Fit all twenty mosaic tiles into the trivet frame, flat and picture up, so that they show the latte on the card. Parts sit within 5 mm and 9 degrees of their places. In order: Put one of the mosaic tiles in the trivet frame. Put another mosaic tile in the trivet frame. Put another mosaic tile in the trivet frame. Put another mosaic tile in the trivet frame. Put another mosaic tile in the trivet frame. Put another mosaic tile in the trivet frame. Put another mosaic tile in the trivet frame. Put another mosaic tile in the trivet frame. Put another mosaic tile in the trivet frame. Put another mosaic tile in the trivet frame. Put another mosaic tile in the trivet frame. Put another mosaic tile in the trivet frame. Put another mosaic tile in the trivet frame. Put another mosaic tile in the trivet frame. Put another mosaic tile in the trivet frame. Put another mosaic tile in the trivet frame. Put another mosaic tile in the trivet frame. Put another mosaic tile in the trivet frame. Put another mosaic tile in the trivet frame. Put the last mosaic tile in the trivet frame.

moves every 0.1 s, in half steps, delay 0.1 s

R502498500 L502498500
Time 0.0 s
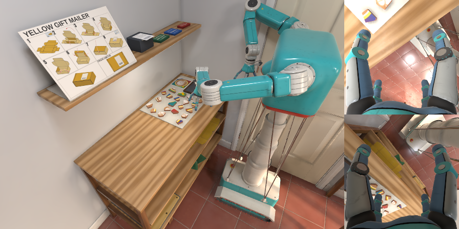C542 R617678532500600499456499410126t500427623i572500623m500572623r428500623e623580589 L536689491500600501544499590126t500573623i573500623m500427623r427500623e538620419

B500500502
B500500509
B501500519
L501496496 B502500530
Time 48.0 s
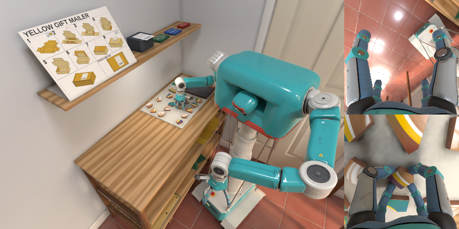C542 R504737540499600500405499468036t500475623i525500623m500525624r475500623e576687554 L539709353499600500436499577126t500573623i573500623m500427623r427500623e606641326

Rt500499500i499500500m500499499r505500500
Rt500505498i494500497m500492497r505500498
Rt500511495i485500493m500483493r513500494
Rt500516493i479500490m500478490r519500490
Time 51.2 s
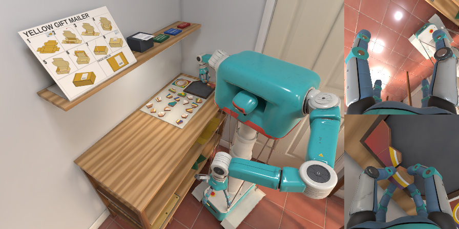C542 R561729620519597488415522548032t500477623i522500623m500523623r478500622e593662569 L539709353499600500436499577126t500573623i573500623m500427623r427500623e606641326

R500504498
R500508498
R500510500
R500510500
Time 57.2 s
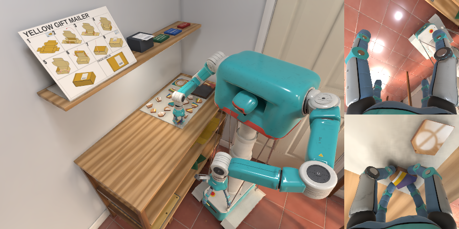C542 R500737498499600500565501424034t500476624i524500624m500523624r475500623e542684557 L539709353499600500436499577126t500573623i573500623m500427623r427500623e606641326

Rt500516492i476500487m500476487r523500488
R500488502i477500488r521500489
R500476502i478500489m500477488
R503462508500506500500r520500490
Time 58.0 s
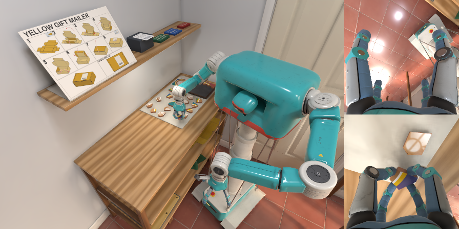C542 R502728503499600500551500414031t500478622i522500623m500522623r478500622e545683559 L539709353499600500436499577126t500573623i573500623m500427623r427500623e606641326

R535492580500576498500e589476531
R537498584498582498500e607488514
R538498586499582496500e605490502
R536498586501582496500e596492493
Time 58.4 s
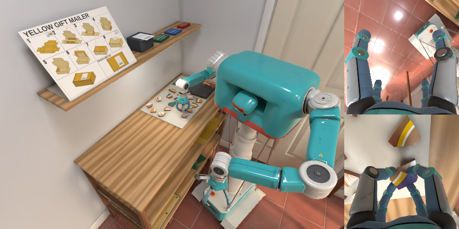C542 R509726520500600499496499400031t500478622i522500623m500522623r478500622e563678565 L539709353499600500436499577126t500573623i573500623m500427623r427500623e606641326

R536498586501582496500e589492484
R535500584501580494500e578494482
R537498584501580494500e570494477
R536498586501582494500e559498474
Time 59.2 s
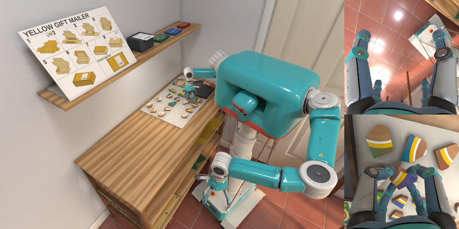C542 R525726557506600496405505470031t500478622i522500623m500522623r478500622e593676558 L539709353499600500436499577126t500573623i573500623m500427623r427500623e606641326

R536498586505580491500
R538498586505582491500
R535498584507582491500e499510492
R535500584507580491500t500514494i478501489r520501491
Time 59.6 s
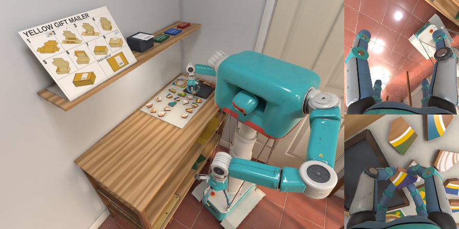C542 R533726575510599494405511530031t500478622i522500623m500522623r478500622e596676555 L539709353499600500436499577126t500573623i573500623m500427623r427500623e606641326

R535500584507580491500
R536498586509580491500
R536498586509580491500i478501489m501477488r520501491
R536498586511580489500i478501489m501477488r520501491
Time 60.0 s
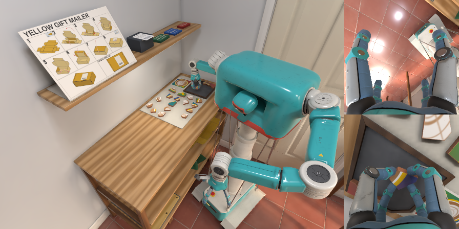C542 R541726594512599492441514579031t500478622i522500623m500522623r478500622e594677556 L539709353499600500436499577126t500573623i573500623m500427623r427500623e606641326

R536498586511580489500i478501489m501477488r520501491
R535500584511580490500i478501489m501477488r520501491
R535502582511578490500i478501489m501476488r520501491
R532506574511572490500i478501489m501476488r520501491
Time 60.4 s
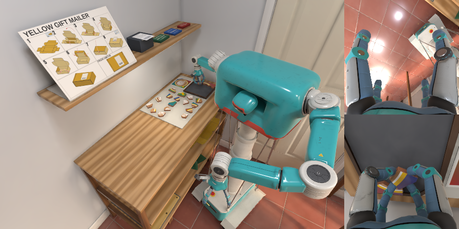C542 R548727612514599490497510599031t500478622i522500623m500522623r478500622e588676561 L539709353499600500436499577126t500573623i573500623m500427623r427500623e606641326

R527508565509560493500i478501489m501477488r520501491
R520506546507542495500i478501489m501477488r520502491
R512504527506524497500i478502489m501476488r520502491
R506502511504512497500i478502489m501476488r520502491
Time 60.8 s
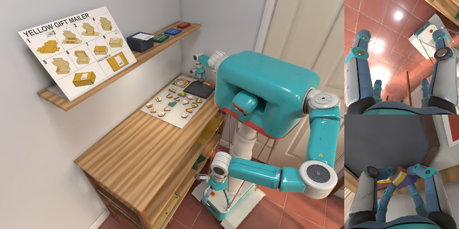C542 R553728624514598490536504593031t500478622i522500623m500522623r478500622e581673566 L539709353499600500436499577126t500573623i573500623m500427623r427500623e606641326

Ri478502489m501476488r520502491
Ri478502489m501476488r520502491
R500496500500498500500i478502489m501476488r520502491
Ri478502488m501476487r520502490
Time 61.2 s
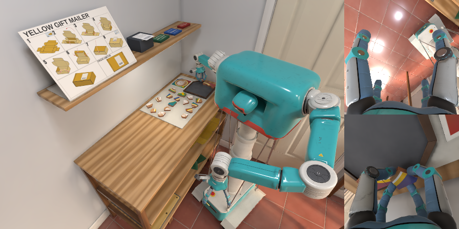C542 R554729625515598490540503592031t500478622i522500623m500522623r478500622e580673566 L539709353499600500436499577126t500573623i573500623m500427623r427500623e606641326

R500498500i478502488m501476487r520502490
R498498498498498498500i478502489m501476488r520502491
R496498499496496499500i478502489m501477488r520502491
R496502499i478502489m501477488r520502490
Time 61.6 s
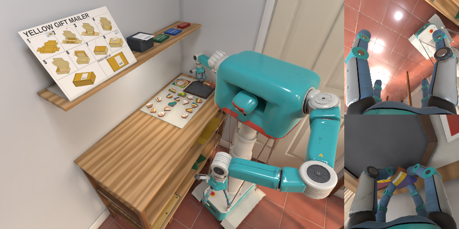C542 R554729625516598490538504592031t500478622i522500623m500522623r478500622e580673567 L539709353499600500436499577126t500573623i573500623m500427623r427500623e606641326

R500508500i478502489m501476488r520502490
R502510500500500498500i478502489m501476488r520502490
R500510500i478502489m501476488r520502490
R500510500i478502489m501476488r520502490
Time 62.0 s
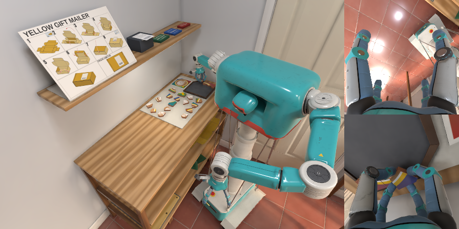C542 R553731625516598489537504593031t500478622i522500623m500522623r478500622e579673567 L539709353499600500436499577126t500573623i573500623m500427623r427500623e606641326

R500510500i478502489m501476488r520502490
R502506500i478502489m501476488r520502490
R504502501i478502489m501476488r520502490
Rt500508497i487501495m501486494r512501495
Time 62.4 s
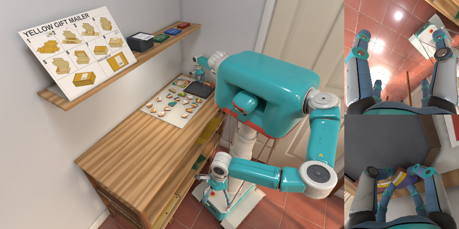C542 R553733625517598489537504593031t500478622i522500623m500522623r478500622e578673567 L539709353499600500436499577126t500573623i573500623m500427623r427500623e606641326

Rt500501500i499500500m500499500r501500500
Rt500499500i501500500m500501500r499500500
Rt500498500i502500500m500502500r498500500
Rt500497499i503500499m500503499r497500499
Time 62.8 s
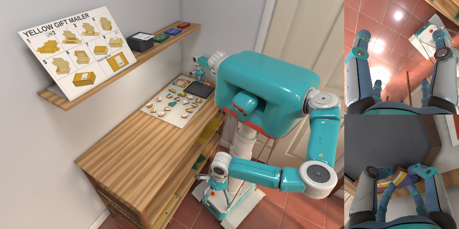C542 R554733625517598489537504593035t500476623i524500623m500524623r476500623e578673567 L539709353499600500436499577126t500573623i573500623m500427623r427500623e606641326

Rt500497500r497500500
Rt500498500i503500500m500503500r498500500
Rt500498500m500503500r498500500
Rt500498500i502500500r498500500
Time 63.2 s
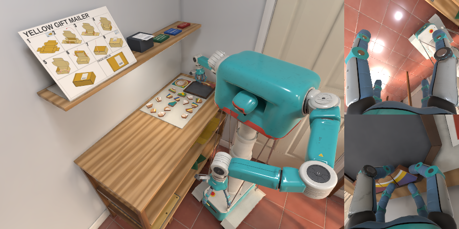C542 R554733625517598489538504593040t500473623i527500623m500527623r473500623e578673567 L539709353499600500436499577126t500573623i573500623m500427623r427500623e606641326

Ri502500500
hold
hold
R500492500
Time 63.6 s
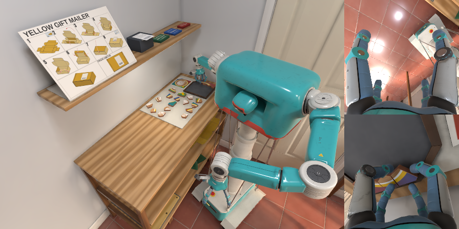C542 R554733625517598489538504593044t500472623i529500623m500529623r471500623e578673567 L539709353499600500436499577126t500573623i573500623m500427623r427500623e606641326

R500482500
R495474495500498502500
R486470484500494502500t500497500i502500500m500503500r497500500
R467472464499484504500
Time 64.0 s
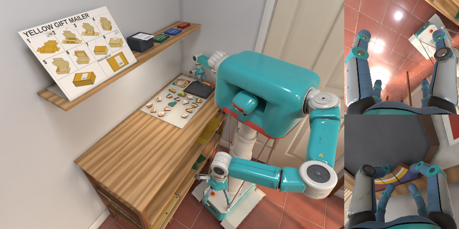C542 R553729624516598489536504593044t500471623i529500623m500529623r471500623e579673567 L539709353499600500436499577126t500573623i573500623m500427623r427500623e606641326

R448478444499476508500i502500500
R432488426499470510500
R420496414499464510500e509524475
R413498409499462510500e513506488
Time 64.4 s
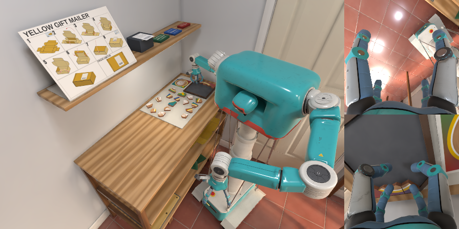C542 R541725611512599492518506598050t500469623i531500623m500532623r469500623e582677562 L539709353499600500436499577126t500573623i573500623m500427623r427500623e606641326

R413498407502462512500e505504493
R415498406502460512500e496508497
R413500407502460512500e486504502
R413506407501460510500e472510502
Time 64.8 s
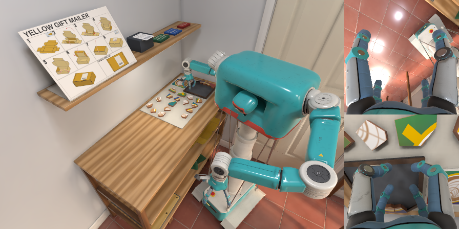C542 R522726591506600496488504599050t500469623i531500623m500532623r469500623e583679560 L539709353499600500436499577126t500573623i573500623m500427623r427500623e606641326

R415512408503462510500
R424520415503466508500
R434524430503470506500
R453522452501478504500
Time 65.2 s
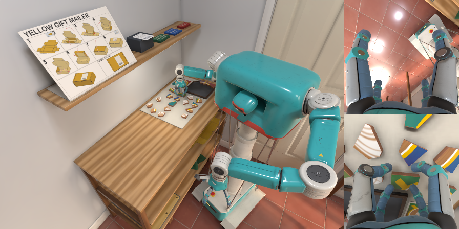C542 R504729571501600500461500592050t500469623i531500623m500532623r469500623e576682559 L539709353499600500436499577126t500573623i573500623m500427623r427500623e606641326

R474516471501488504500
R488508487500494502500
hold
hold
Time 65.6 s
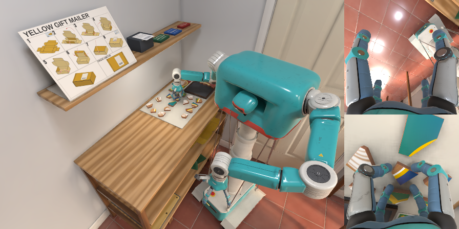C542 R499733566499600501453499588050t500469623i531500623m500532623r469500623e571685558 L539709353499600500436499577126t500573623i573500623m500427623r427500623e606641326

hold
hold
R502506500
R502514500
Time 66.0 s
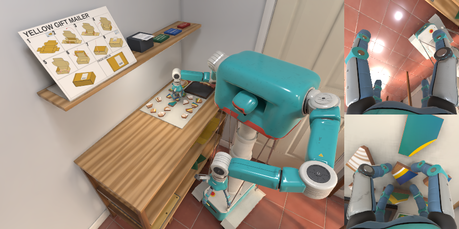C542 R499733566499600501453499588050t500469623i531500623m500532623r469500623e571685558 L539709353499600500436499577126t500573623i573500623m500427623r427500623e606641326

R500516500
R500514502t500503500i496500500m500497500r503500500
Rt500504500m500496500r504500500
Ri496500500m500496500
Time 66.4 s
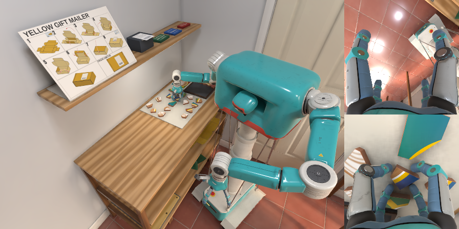C542 R499736566499600500453499588047t500470623i530500623m500530623r470500623e571686557 L539709353499600500436499577126t500573623i573500623m500427623r427500623e606641326

Rt500504500i496500500m500496500r504500500
Rt500504500i496500500m500496500r504500500
Rt500504500i496500500m500496500
Rt500499500i496500500m500501500r504500500
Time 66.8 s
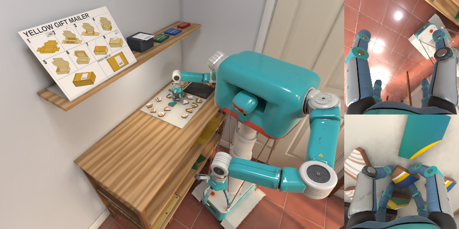C542 R499736566499600501453499588039t500474623i525500623m500527623r474500623e571686557 L539709353499600500436499577126t500573623i573500623m500427623r427500623e606641326

Ri495500500
Ri501500500r504500501
Rt500501500i499500500m500499500r500500501
Rt500507498i490500496m500490497r509500497
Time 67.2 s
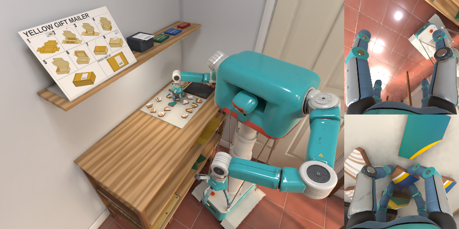C542 R499736566499600501453499588042t500473623i524500623m500528623r477500624e571686557 L539709353499600500436499577126t500573623i573500623m500427623r427500623e606641326

Rt500513496i481500492m500481493r517500492
Rt500513494i480500490m500480491r519500490
Rt500512495
R500496500i480500490m500480491
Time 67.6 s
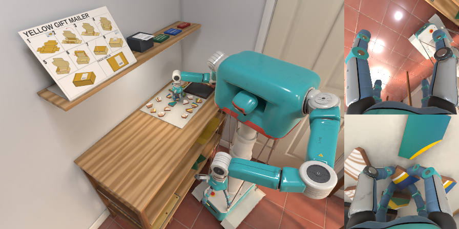C542 R499736566499600501453499588036t500476622i522500623m500526623r479500622e571686557 L539709353499600500436499577126t500573623i573500623m500427623r427500623e606641326

R500488500
R502476502
R507464507
R512456517500500498500
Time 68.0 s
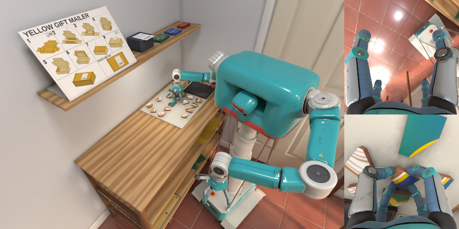C542 R499733566499600501453499588036t500476622i522500623m500526622r479500622e571685557 L539709353499600500436499577126t500573623i573500623m500427623r427500623e606641326

R527458535497504496500
R544468557497506496500
R558484575499506494500
R568494588499508492500
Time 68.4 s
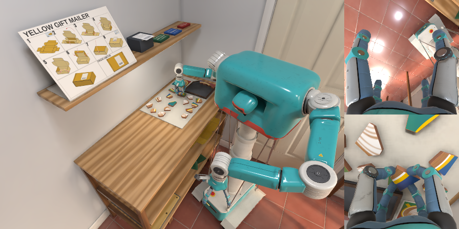C542 R506726575502600500456501590036t500476622i522500623m500526622r479500622e575681561 L539709353499600500436499577126t500573623i573500623m500427623r427500623e606641326

R573498593499508492500
R575498595499508490500
R575498593501508490500
R573498593501508490500
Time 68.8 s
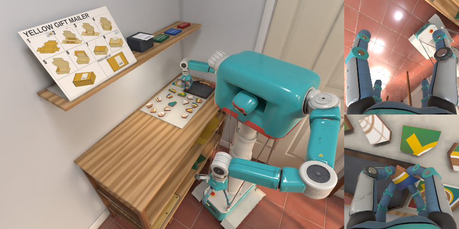C542 R522726595508600498462505592036t500476622i522500623m500526622r479500622e582674565 L539709353499600500436499577126t500573623i573500623m500427623r427500623e606641326

R573500595501510490500
R573504593501508492500i480501490r517501492
R566506584501508494500t500513494i479501489m500479490r518501491
R556506569501506494500i478501489m500477490r519501491
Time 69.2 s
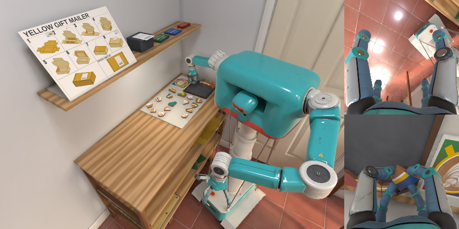C542 R538727615515599498468507594036t500476622i522500623m500526622r479500622e584667569 L539709353499600500436499577126t500573623i573500623m500427623r427500623e606641326

R539506549499504494500i478501489r519501491
R524504531i478501489r519501491
R510500513
R503498504502500500500
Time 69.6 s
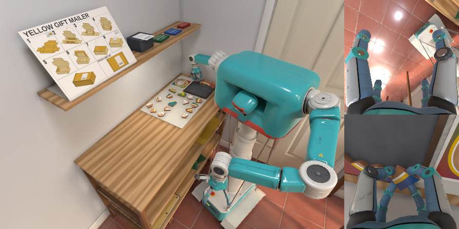C542 R545728625518598496471509595036t500477622i521500623m500526622r479500622e582664572 L539709353499600500436499577126t500573623i573500623m500427623r427500623e606641326

hold
hold
Ri478501488r519501491
R499498494502502502500
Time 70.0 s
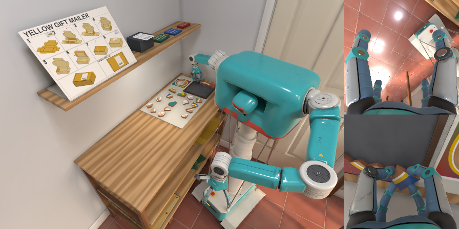C542 R545728625518598497471508595036t500477622i521500623m500526622r479500622e582664572 L539709353499600500436499577126t500573623i573500623m500427623r427500623e606641326

R499498492505502505500i478501488m500477489r519501491
R499502494i478501488r519501491
R500508498i478501488r519501491
R500512500i478501488r519501491
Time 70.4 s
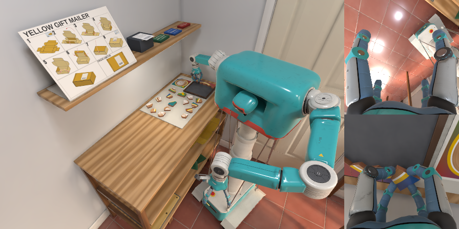C542 R545729624515599499471505596036t500477622i521500622m500526622r479500622e584665570 L539709353499600500436499577126t500573623i573500623m500427623r427500623e606641326

R500510500i478501489r519501491
R500508500i478501489r519502491
R500510500i478502489r518502491
R500510500i478502488r518502491
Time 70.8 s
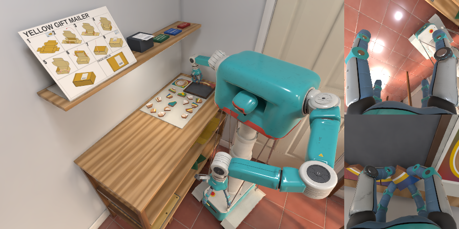C542 R545731624515599499471505596036t500477622i521500622m500526622r479500622e583666570 L539709353499600500436499577126t500573623i573500623m500427623r427500623e606641326

R502506502i478502489r518502491
R504500503t500511495i482501491m500481492r515501493
Rt500504499i493501498m500492498r506501498
Rt500499500i501500500m500501500r499500500
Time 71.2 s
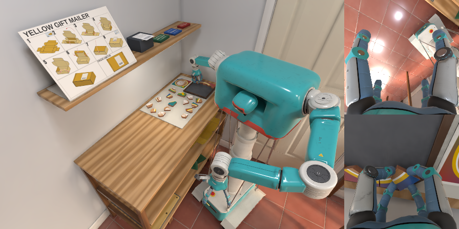C542 R545733624515599499471505596036t500476622i522500622m500526622r479500622e583666570 L539709353499600500436499577126t500573623i573500623m500427623r427500623e606641326

Rt500498500i502500500m500502500r498500500
Rt500497500i503500500m500503500r497500500
Rt500496500i503500500m500503500r496500500
Rt500496500i507500500m500504500r493500500
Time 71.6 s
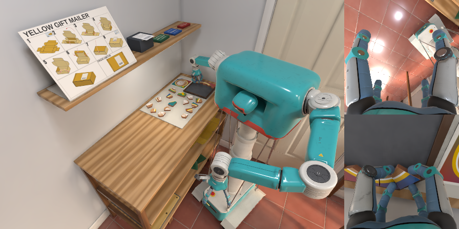C542 R545733624515599499471505596042t500473622i525500623m500529623r476500623e583666570 L539709353499600500436499577126t500573623i573500623m500427623r427500623e606641326

Rm500502500
Rt500498500
hold
hold
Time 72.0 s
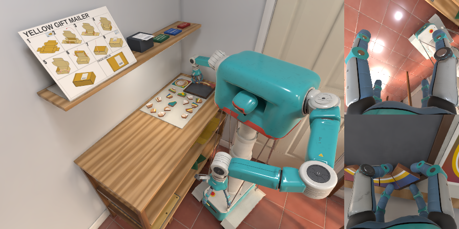C542 R545733624515599499471505596049t500470622i531500623m500531623r470500623e583666570 L539709353499600500436499577126t500573623i573500623m500427623r427500623e606641326

hold
R500492500
R500484500500498500500
R495474493500496500500
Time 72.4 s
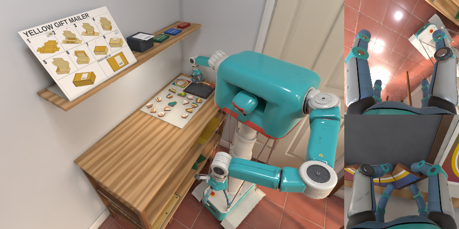C542 R545732624515599499471505596049t500469623i531500623m500531623r469500623e583666570 L539709353499600500436499577126t500573623i573500623m500427623r427500623e606641326

R487470481498492500500t500498500i501500500m500501500r498500500
R471472462496480503500
R454480440496470503500i501500500
R435488418495460505500
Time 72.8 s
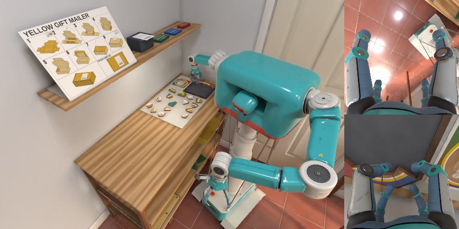C542 R541726618514599500461506592051t500468623i532500623m500532623r468500623e585665570 L539709353499600500436499577126t500573623i573500623m500427623r427500623e606641326

R425496403493452505500
R420498396493448505500
R420498396493448505500
R418498396493448507500
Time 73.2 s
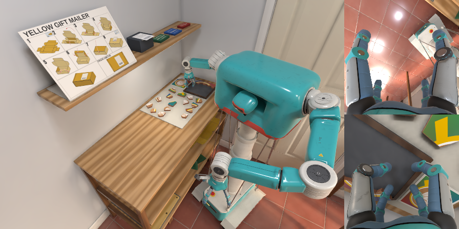C542 R524726597511599500431508572052t500467623i532500623m500532623r467500623e585668568 L539709353499600500436499577126t500573623i573500623m500427623r427500623e606641326

R420498396493448507500
R420498396495448507500
R420498396497448506500
R420498396497446506500
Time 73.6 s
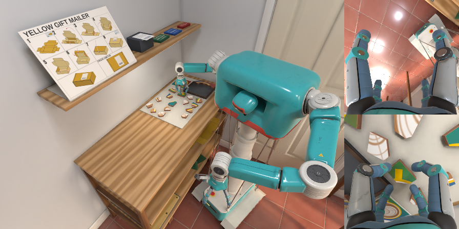C542 R507726574507600500408506540052t500467623i532500623m500532623r467500623e577671568 L539709353499600500436499577126t500573623i573500623m500427623r427500623e606641326

R420498396497446506500
R420504396497448506500
R420512400497450506500
R427520409499454506500e420524476
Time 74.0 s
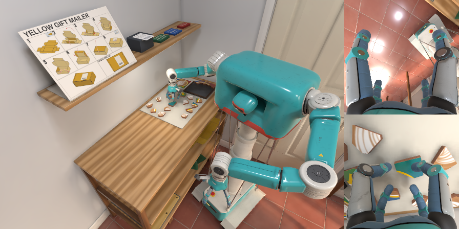C542 R489727552502600500400502501052t500467623i532500623m500532623r467500623e561675568 L539709353499600500436499577126t500573623i573500623m500427623r427500623e606641326

R439524421501460504500e430522473
R458522445500472502500
R476514469498484502500
R490506485498492502500
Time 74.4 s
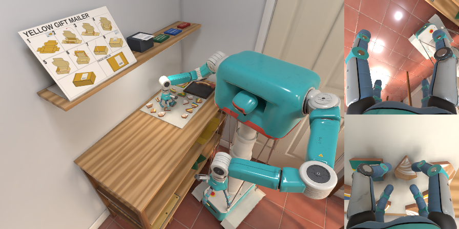C542 R477732537500600501403500475052t500467623i532500623m500532623r467500623e546679563 L539709353499600500436499577126t500573623i573500623m500427623r427500623e606641326

hold
hold
hold
R502508502
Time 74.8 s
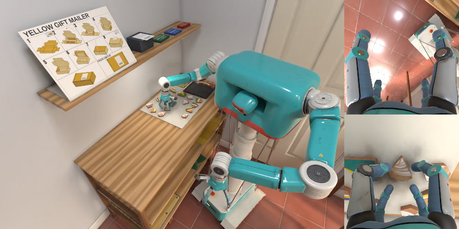C542 R476732536499600500404499473052t500467623i532500623m500532623r467500623e544680562 L539709353499600500436499577126t500573623i573500623m500427623r427500623e606641326

R504516501
R502518502
R502514502t500503500i496500500m500496500r503500500
Ri495500500m500495500r504500500
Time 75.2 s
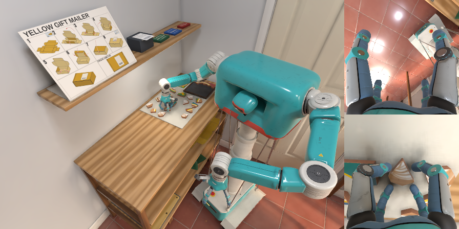C542 R477736536499600500404499473052t500467623i532500623m500532623r467500623e545680562 L539709353499600500436499577126t500573623i573500623m500427623r427500623e606641326

R500500500t500504500i495500500m500495500r504500500
Rt500504500i495500500m500495500r504500500
Ri495500500m500495500r504500500
Ri495500500m500495500r504500500
